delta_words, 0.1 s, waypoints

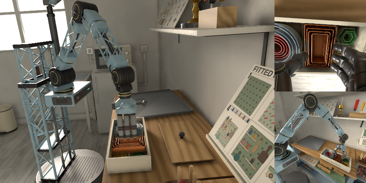R -75 488 909, 0 100 -4, 5 -4 -100, 61, tips 0 -44 176, 30 41 178, 0 41 178, -30 41 178. Camera 604, -2 30 95, 100 6 0

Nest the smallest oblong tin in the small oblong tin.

R up 4 near 1 ccw 1 open 2t500500500i500501500m500502500r500501500
